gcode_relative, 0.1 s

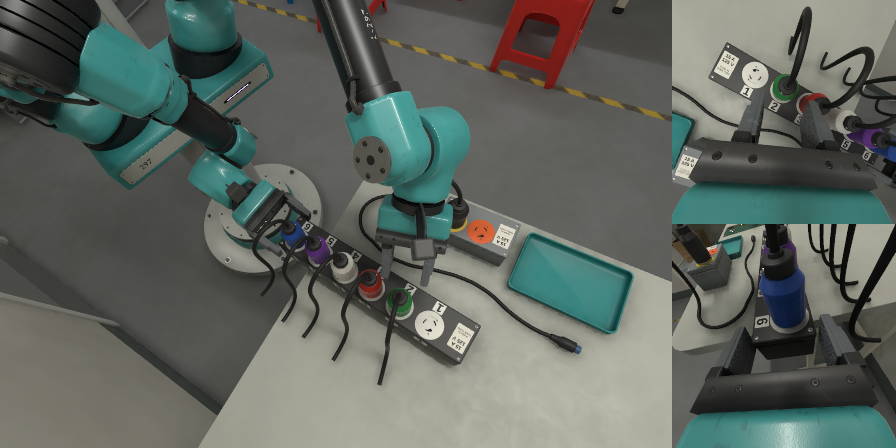R 574 -37 46, 96 17 -25, 17 -99 0, 79. L 799 35 140, 33 -54 -78, -85 -52 0, 46. Camera 904 -97 671, -40 19 -90, 68 72 -15

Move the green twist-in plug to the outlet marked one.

T1 G91 G1 X3.0 Y0.0 Z0.0 A0.0 B0.0 C0.4 S79.0
T2 G91 G1 X0.0 Y-0.1 Z0.0
